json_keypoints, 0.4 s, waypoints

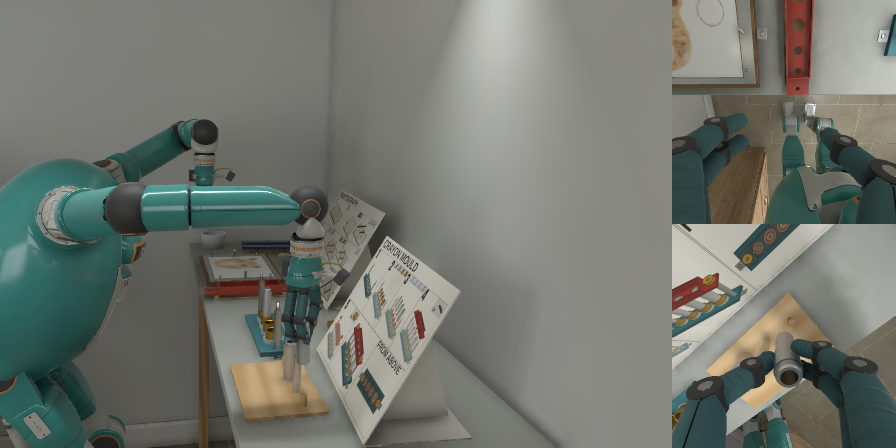R 507 -560 963, 0 0 -100, -59 -81 0, 13, tips 0 -15 144, 12 14 145, -12 16 146. L 343 159 1039, 0 -1 -100, 0 -100 1, 70, tips 0 44 146, 12 -43 147, -12 -43 147. Camera 304 -1698 1392, 21 96 -19, 98 -21 4
{"right": {"points": [506.4, -560.0, 1083.0, 516.5, -546.4, 963.1, 497.2, -573.2, 963.0], "thumb": [0.0, -14.8, 143.8], "index": [11.5, 14.4, 145.4], "middle": [-11.5, 16.2, 145.9]}, "left": {"points": [343.6, 160.1, 1158.6, 343.3, 114.5, 1038.9, 343.3, 204.2, 1038.3], "thumb": [0.0, 44.2, 145.8], "index": [11.5, -42.6, 146.7], "middle": [-11.5, -42.7, 146.7]}}

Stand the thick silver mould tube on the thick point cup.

{"right": {"points": [501.2, -481.3, 1136.8, 507.1, -472.9, 1016.9, 495.4, -489.2, 1016.8], "thumb": [0.0, 9.9, 130.3], "index": [11.5, -4.8, 136.8], "middle": [-11.5, -5.2, 136.0]}, "left": {"points": [343.8, 160.5, 1158.7, 343.4, 114.7, 1039.0, 343.4, 204.6, 1038.4], "thumb": [0.0, 43.9, 146.0], "index": [11.5, -42.7, 146.9], "middle": [-11.5, -42.7, 146.9]}}
